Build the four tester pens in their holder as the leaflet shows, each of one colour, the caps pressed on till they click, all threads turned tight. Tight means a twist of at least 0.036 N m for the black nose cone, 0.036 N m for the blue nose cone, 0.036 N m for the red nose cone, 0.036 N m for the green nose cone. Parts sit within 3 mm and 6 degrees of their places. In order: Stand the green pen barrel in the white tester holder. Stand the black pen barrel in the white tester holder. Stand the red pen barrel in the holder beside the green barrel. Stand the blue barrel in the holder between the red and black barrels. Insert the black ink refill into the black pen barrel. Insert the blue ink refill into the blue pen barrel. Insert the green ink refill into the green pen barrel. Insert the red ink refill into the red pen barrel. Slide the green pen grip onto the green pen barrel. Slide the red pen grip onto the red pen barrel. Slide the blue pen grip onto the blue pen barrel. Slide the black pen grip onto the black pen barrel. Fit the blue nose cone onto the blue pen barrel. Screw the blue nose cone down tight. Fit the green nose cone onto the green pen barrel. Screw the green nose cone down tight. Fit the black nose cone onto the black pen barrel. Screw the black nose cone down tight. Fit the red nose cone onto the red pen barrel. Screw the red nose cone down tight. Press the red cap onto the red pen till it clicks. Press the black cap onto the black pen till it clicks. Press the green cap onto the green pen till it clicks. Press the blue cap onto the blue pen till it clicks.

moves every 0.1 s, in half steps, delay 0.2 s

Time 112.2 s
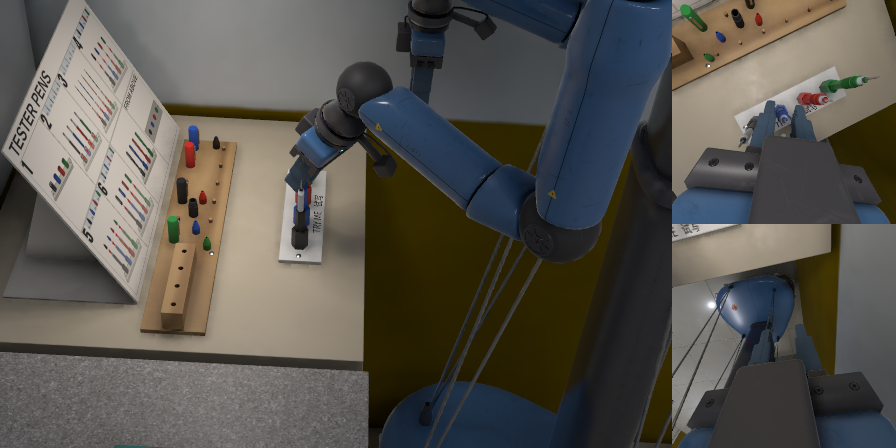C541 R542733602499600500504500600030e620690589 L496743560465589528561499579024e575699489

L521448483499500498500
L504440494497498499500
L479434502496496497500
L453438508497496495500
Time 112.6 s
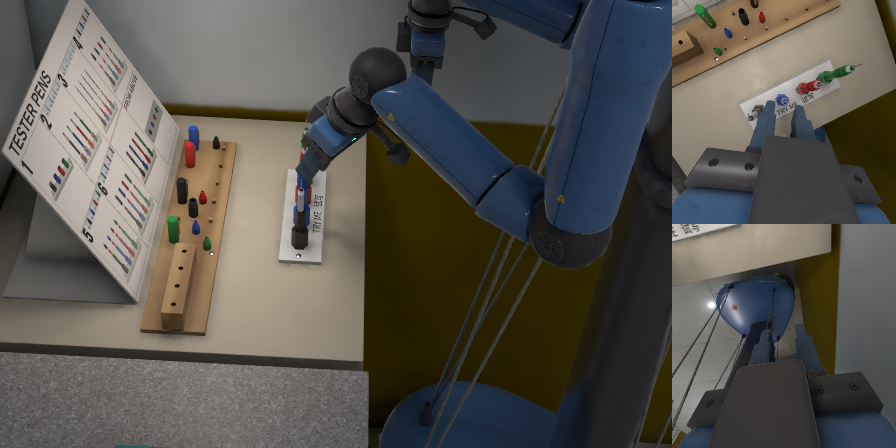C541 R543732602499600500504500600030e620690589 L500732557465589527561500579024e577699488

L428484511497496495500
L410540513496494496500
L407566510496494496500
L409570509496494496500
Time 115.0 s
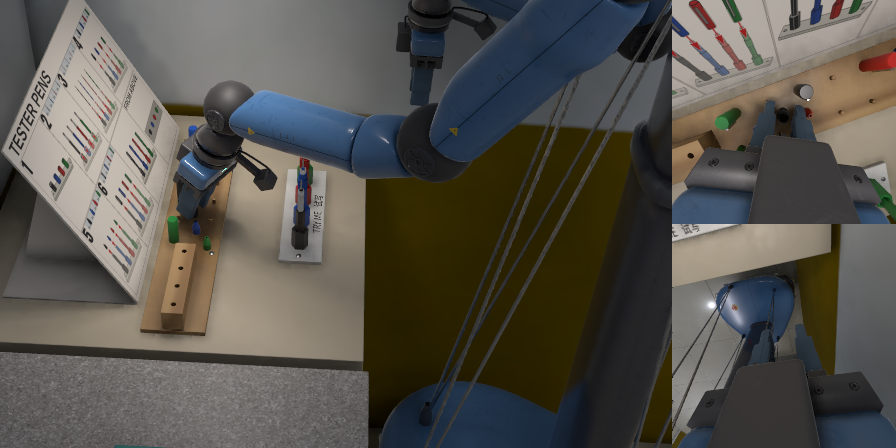C541 R542733602499600500504500600030e620690589 L454761563471594518553500585024e538688512

hold
hold
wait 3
L500490500
L502476499
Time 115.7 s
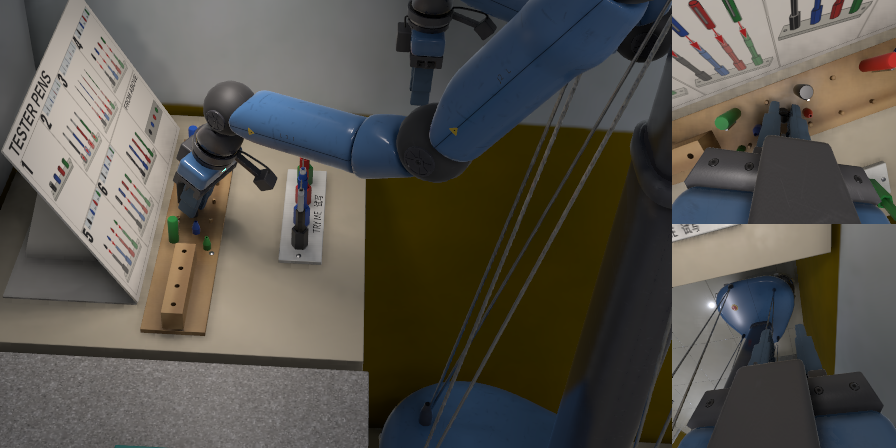C541 R542733602499600500504500600030e620690589 L454761563471594518553500585014e538687512

L513462496500502500500
L532450489500506500500
L551442481500508500500
L570438474500510500500
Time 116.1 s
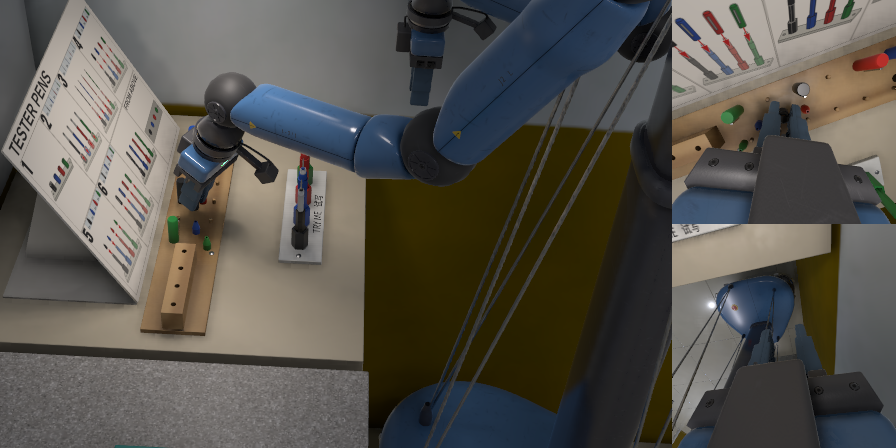C541 R542733603499600500504500600030e620690589 L456754562471594519554500584014e543690509

L581438469500512500500
L583442470499514498500
L583444470499514498500
L585444469500512500500
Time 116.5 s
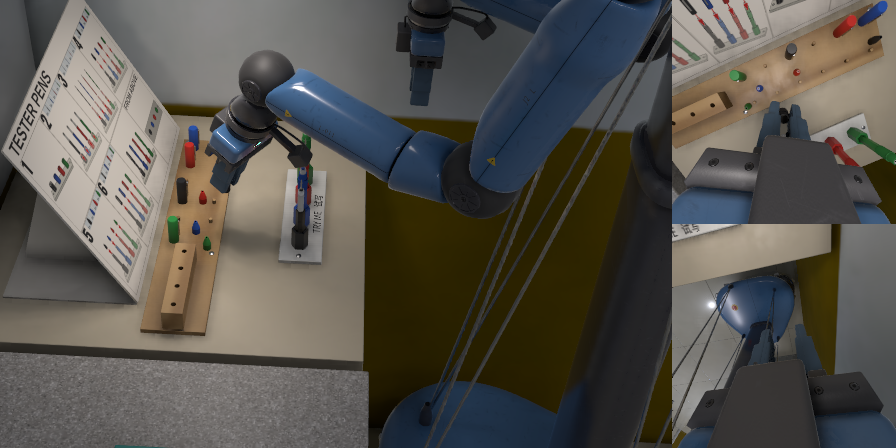C541 R543733602499600500504500600030e620690589 L472741556472594521561500580014e557696500

L580450472500510500500
L566462476499510498500
L549480482
L530498489499504498500
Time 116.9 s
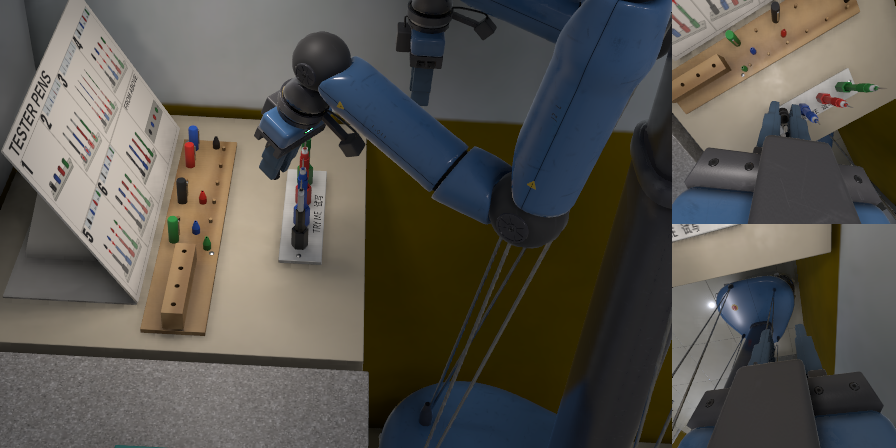C541 R542733602499600500504500600030e620690589 L490729550474593524567500574014e569699493

L515506495
hold
hold
hold
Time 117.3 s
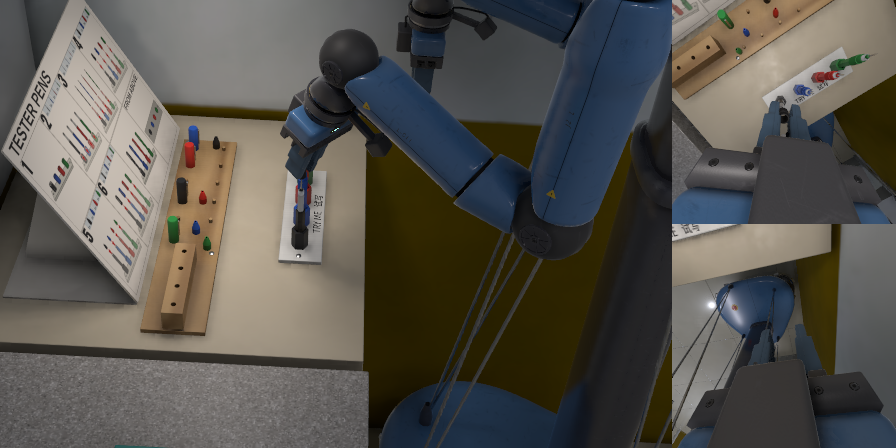C541 R543732602499600500504500600030e620690589 L496728548475594524569500572014e573699491

hold
L500504500
L500510500
L500516500
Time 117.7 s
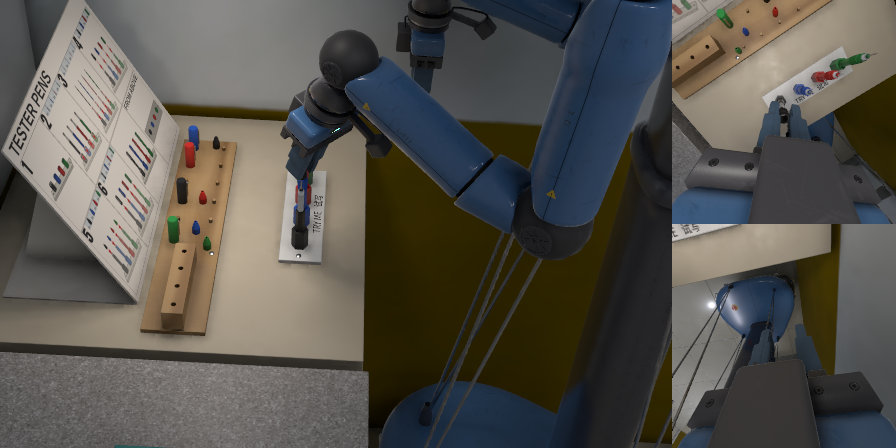C541 R542733602499600500504500600030e620690589 L496728548475594524569500572014e573699491

L500520500
L500518500
L500514500
L502510499
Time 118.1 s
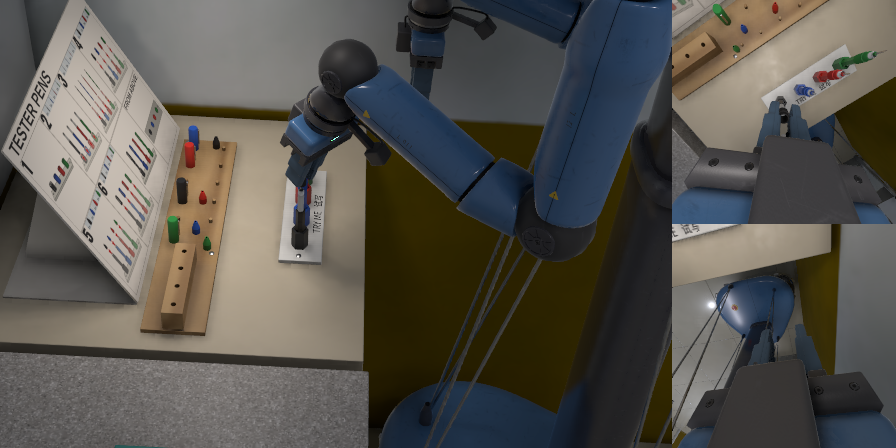C541 R542733602499600500504500600030e620690589 L496732548475594524569500572014e573699490

L500506500
L500504500
L500506500
hold
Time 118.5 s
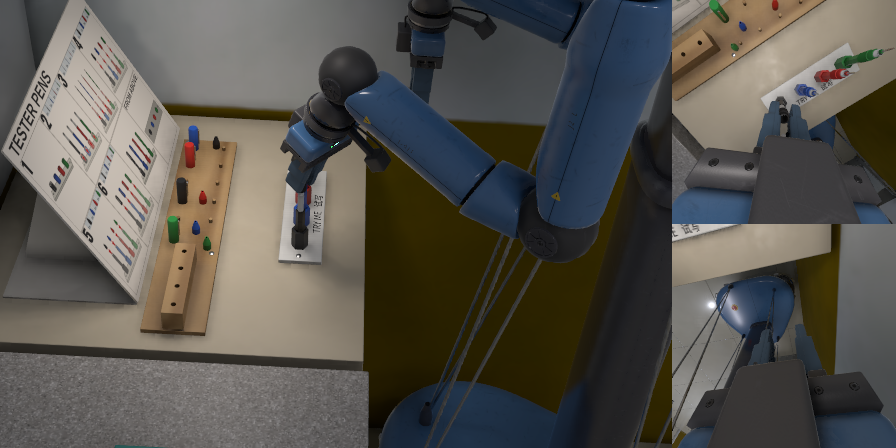C541 R542733602499600500504500600030e620690589 L496734548475594524569500572014e574699490

hold
hold
L500508500
L500518500
L500526500
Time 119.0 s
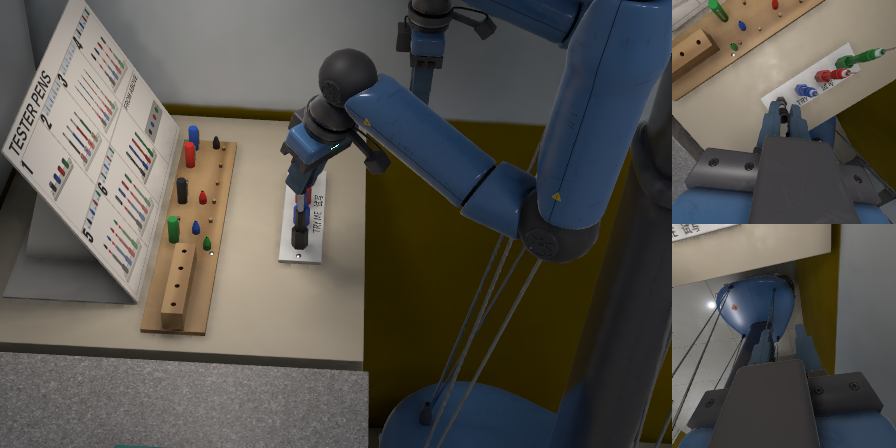C541 R542733602499600500504500600030e620690589 L496735548475594524569500572014e574699489

L500530500
L500526500
L502520499
L502512499
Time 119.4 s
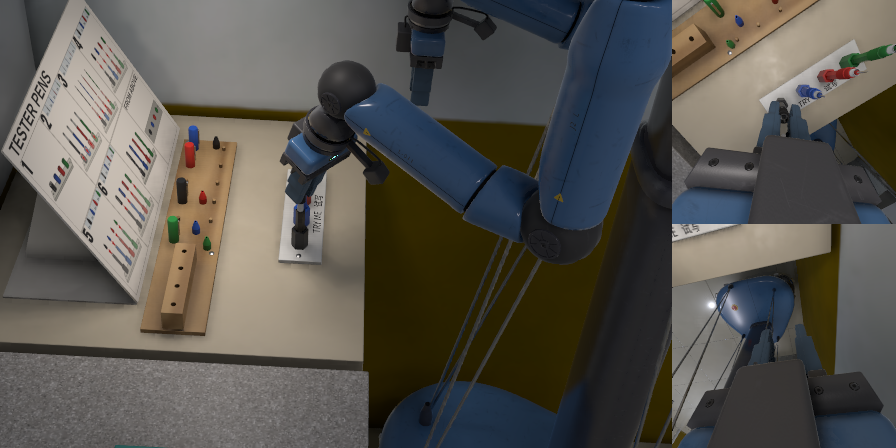C541 R542733602499600500504500600030e620690589 L496741548475594524569500572014e575699489

L500506500
hold
hold
hold
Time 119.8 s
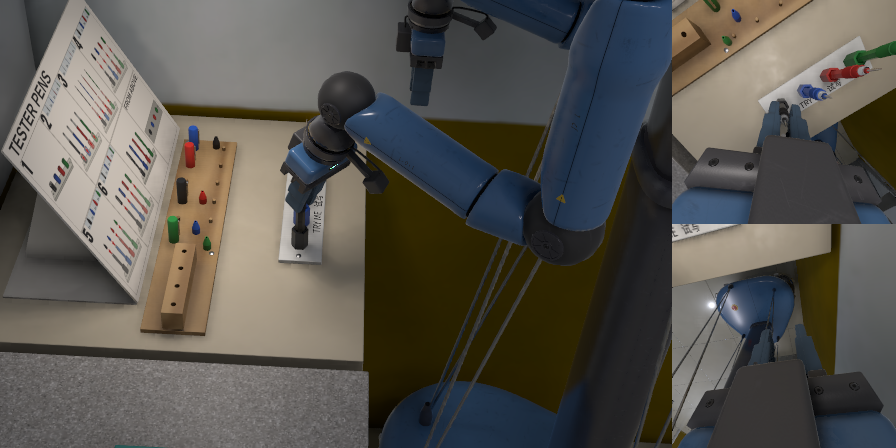C541 R542733602499600500504500600030e620690589 L496743548475594524569500572014e576699489

L500500500500500500510
L500500500500500500509
hold
hold
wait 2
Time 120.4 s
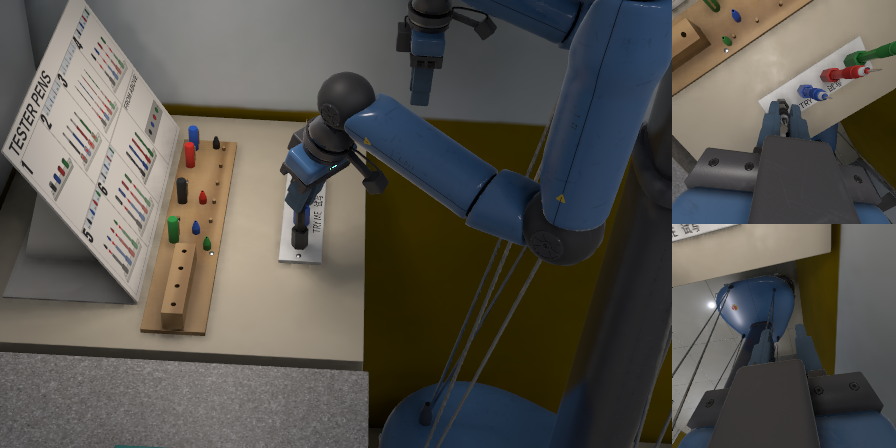C541 R542733602499600500504500600030e620690589 L496744548475594524569500572023e576699489

L508490494
L522470480
L522454478500494500500
L513446489500482496500
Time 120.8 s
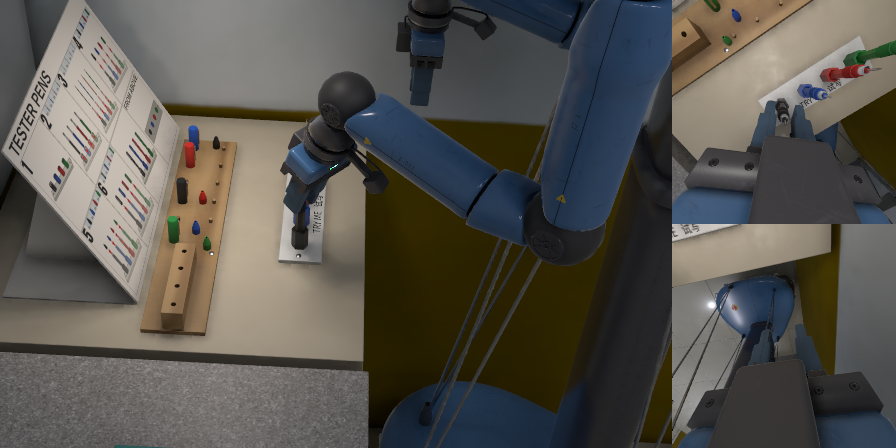C541 R542733603499600500504500600030e620690589 L497742547475594524569500572023e578699487

L493438499500468491500
L473430504500454487500
L453456510498446483500
L436506514498442483500
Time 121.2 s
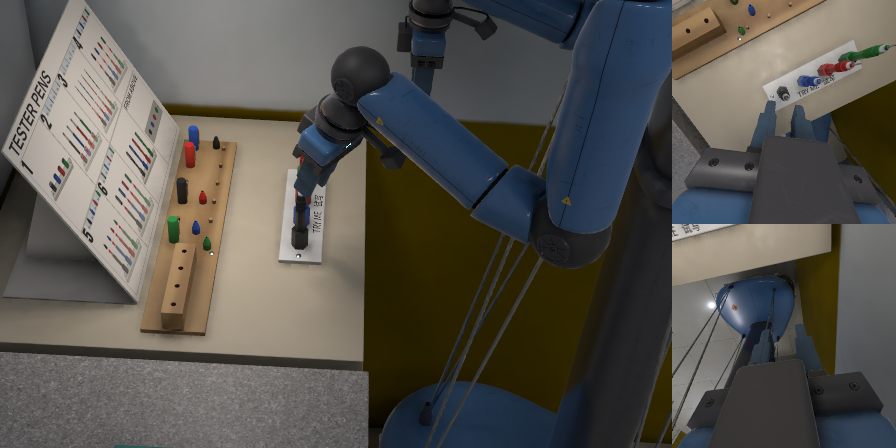C541 R543732602498600500504500600030e620690589 L498729544475595520555497584023e572699491

L429542515498440483500
L432554511499442485500
L436556510499442485500
L436558511499442485500
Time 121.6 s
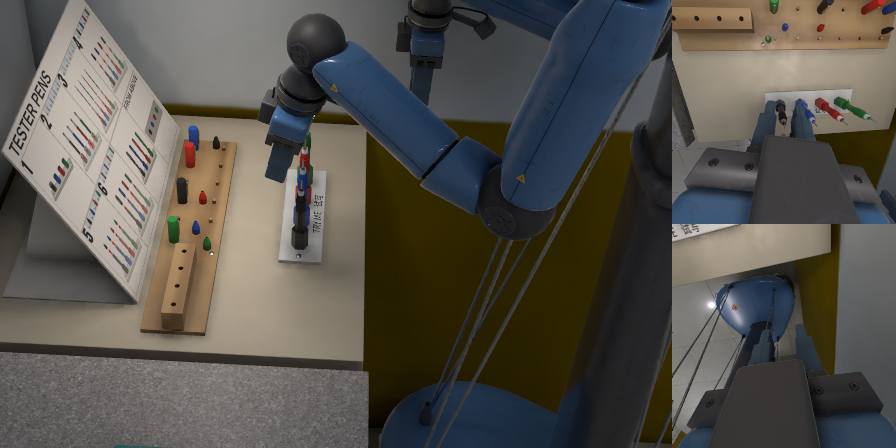C541 R542733603499600500504500600030e620690589 L484731547482598509512493599023e557696501

L434558515499442485500
L429562515499442485500
L433560513500448487500
L444550512500458491500
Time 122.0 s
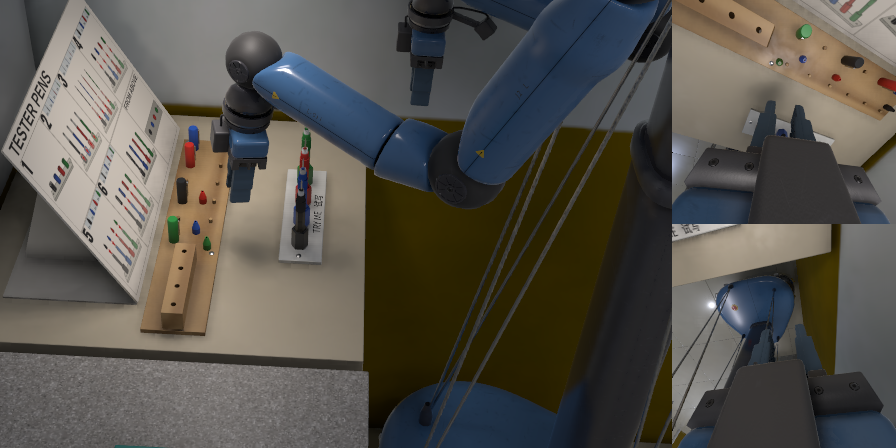C541 R543732602499600500504500600030e621690589 L469745550492600502467496594023e540689509

L457536508501470493500
L473524504500480496500
L487512502500490500500
L496504502
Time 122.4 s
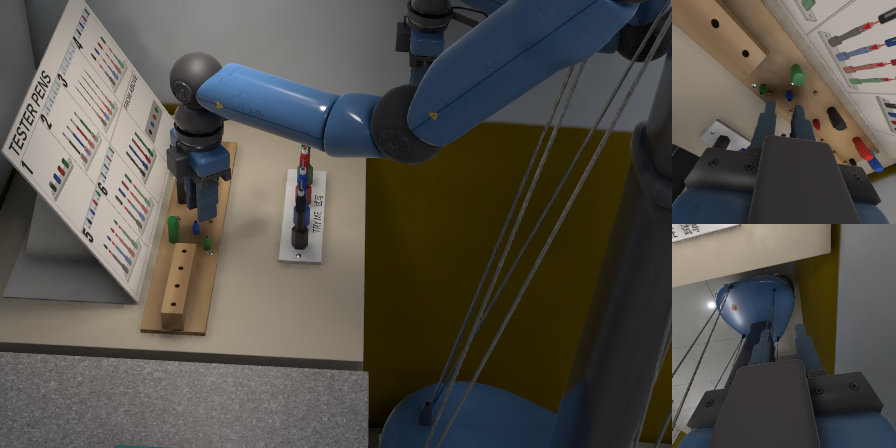C541 R542733603499600500504500600030e620690589 L459754552500600500442500581023e528681514

hold
hold
hold
L500500500500500500494
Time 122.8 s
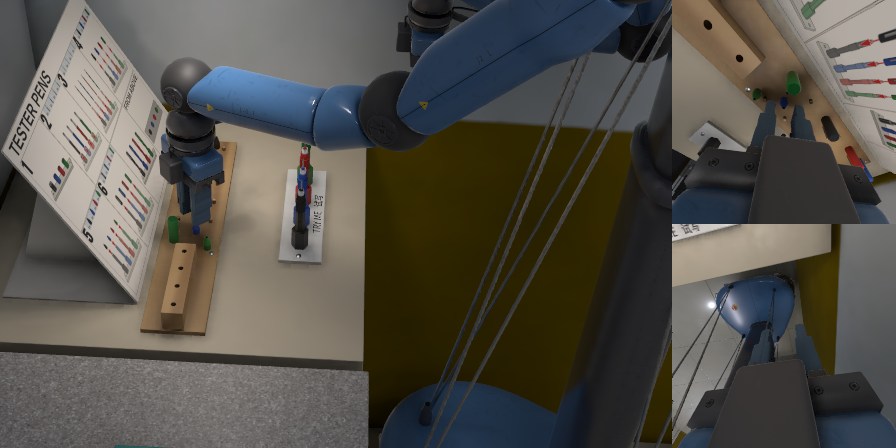C541 R543733602499600500504500600030e620690589 L457756552500600500438500579023e526679515

hold
hold
hold
hold
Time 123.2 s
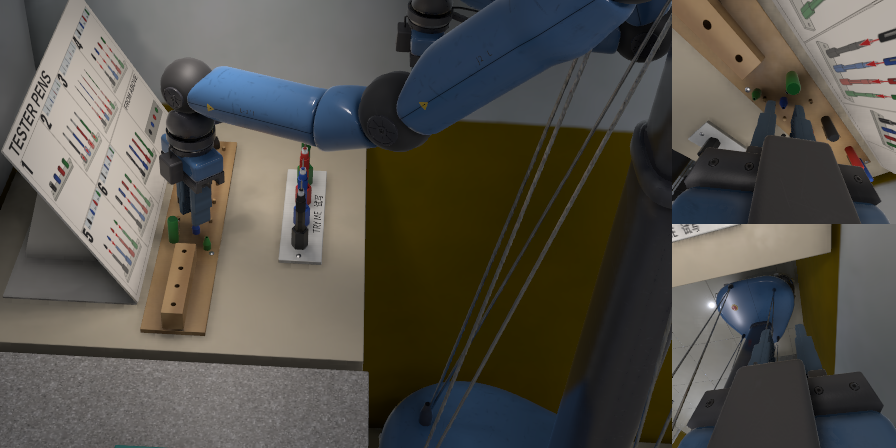C541 R542733602499600500504500600030e620690589 L457756552500600500438500579020e526679515

hold
L500506500
L500516500
L500522500
